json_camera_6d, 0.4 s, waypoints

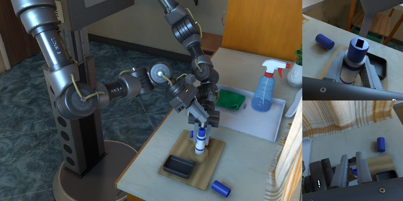R 177 56 1006, 69 72 7, -45 51 -73, 14. L 177 142 1059, -21 82 -54, -97 -13 18, 31. Base. Camera 827, 0 -82 -57
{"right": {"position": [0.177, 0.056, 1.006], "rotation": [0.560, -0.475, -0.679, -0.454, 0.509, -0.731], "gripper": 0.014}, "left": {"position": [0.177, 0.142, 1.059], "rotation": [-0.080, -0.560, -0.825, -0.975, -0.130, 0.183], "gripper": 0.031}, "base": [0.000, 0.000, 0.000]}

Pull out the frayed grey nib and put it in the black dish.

{"right": {"position": [0.133, 0.078, 0.985], "rotation": [0.581, -0.452, -0.676, -0.453, 0.511, -0.731], "gripper": 0.000}, "left": {"position": [0.177, 0.142, 1.059], "rotation": [-0.078, -0.560, -0.825, -0.974, -0.132, 0.182], "gripper": 0.000}, "base": [0.000, 0.000, 0.000]}
